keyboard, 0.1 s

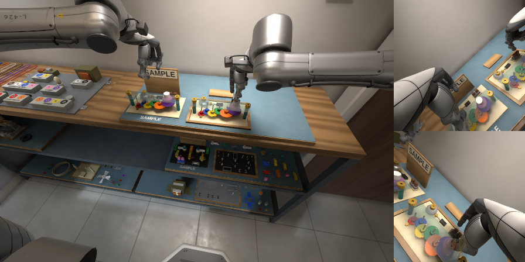R 131 326 479, 0 100 0, -10 0 100, 19, tips 15 26 134, 16 76 136, 7 46 79, -11 43 71. L -143 262 502, 0 100 0, -34 -1 -94, 30, tips 14 -18 123, 16 -83 125, 7 -47 80, -11 -43 71. Base. Camera 1296, 0 74 68, 100 0 0

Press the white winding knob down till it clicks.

R> f6 x1
